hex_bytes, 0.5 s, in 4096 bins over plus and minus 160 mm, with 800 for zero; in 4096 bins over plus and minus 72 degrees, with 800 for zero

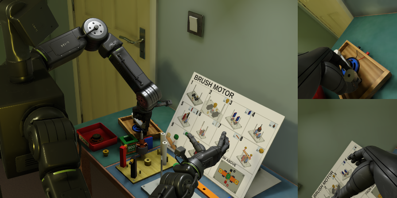R 167 634 1020, -2 -16 99, 100 -1 2, 81, tips 13 -10 103, 18 89 104, 3 90 105, -11 90 102, -24 88 86. L -12 829 1415, 0 100 0, 27 0 -96, 16, tips 13 -19 104, 13 -59 106, 5 -37 62, -8 -34 55, -18 -33 50. Base. Camera 884, 0 45 89, 100 0 0

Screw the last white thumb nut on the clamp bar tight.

80080080080080080000080080080080080080080080080080080080080080080080180980E801800A7BFFF8047697DD8198A87D28017FF7EF8008007E58088017EF800800800
